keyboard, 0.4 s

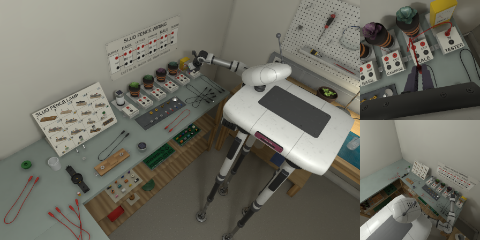R 178 1155 1490, -28 88 38, 81 0 59, 10. Base. Camera 2166, 7 76 65, 100 -9 0

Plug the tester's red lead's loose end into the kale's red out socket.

> a27 r4 w62 i11 q4 j9 x10
